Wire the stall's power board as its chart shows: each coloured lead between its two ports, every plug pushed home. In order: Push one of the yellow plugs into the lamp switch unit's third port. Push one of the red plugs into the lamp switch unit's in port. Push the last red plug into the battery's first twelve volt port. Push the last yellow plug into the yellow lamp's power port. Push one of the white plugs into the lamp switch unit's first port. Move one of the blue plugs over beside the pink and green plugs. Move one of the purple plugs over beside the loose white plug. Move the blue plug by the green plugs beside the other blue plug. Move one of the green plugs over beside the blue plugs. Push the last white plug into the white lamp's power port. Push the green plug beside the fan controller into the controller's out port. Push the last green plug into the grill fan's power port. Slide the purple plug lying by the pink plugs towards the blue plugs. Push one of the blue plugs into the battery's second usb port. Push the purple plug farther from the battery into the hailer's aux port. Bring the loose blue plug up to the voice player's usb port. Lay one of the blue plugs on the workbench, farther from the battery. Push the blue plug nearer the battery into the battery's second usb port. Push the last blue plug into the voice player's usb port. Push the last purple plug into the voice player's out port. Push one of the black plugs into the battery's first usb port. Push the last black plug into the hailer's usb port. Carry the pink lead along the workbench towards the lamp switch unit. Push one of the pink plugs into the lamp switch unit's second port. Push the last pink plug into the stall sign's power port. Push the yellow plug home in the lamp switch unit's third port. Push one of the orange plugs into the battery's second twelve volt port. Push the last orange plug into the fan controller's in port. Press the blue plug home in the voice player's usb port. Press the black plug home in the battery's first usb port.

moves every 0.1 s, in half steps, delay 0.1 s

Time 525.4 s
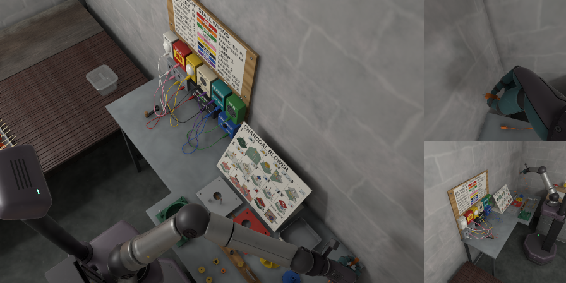C560 R624815310563561549561500421001t517535625i516557625m507545563r490543556l478542551e490764329

R484350487505500491500
R485352489506500493500
R485362489506500493500
R485384491
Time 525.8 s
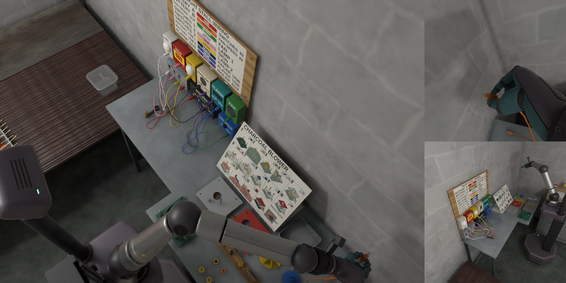C560 R622791308565556551561500421001t517535625i516557625m507545563r490543556l478542551e485759329

R488412492503500497500
R492446497
R495472498501500497500
hold
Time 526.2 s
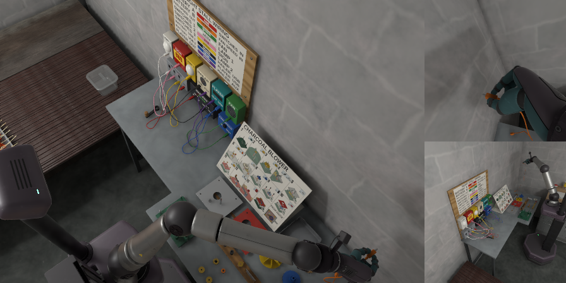C560 R621776307566554552561500421001t517535625i516557625m507545563r490543556l478542551e484758328

hold
hold
hold
hold
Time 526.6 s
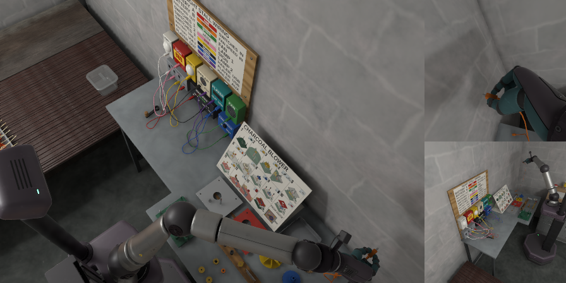C560 R621774307567553552561500421001t517535625i516557625m507545563r490543556l478542551e484758328

hold
hold
hold
hold
